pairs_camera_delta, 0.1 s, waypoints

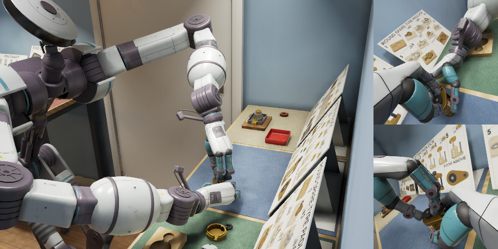R 109 213 1227, 8 7 99, 100 -4 -8, 28, tips 21 32 153, 30 80 154, 6 81 154. L 107 162 1207, 8 92 39, -38 -33 86, 18, tips 22 -38 153, 34 -78 154, 9 -75 153. Camera 726, -5 -91 -40

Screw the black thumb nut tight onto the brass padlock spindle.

R: position x=+0 y=-1 z=+0 rotation rx=-0.4 ry=-0.5 rz=+0.1 grip=-14 thumb thumb_x=+6 thumb_y=+32 thumb_z=-11 index index_x=-1 index_y=-21 index_z=-8 middle middle_x=+1 middle_y=-10 middle_z=-4 | L: position x=+0 y=+0 z=-1 rotation rx=+0.0 ry=+6.9 rz=+4.0 grip=-15 thumb thumb_x=+0 thumb_y=-13 thumb_z=-3 index index_x=-1 index_y=+8 index_z=-2 middle middle_x=+0 middle_y=+2 middle_z=-1
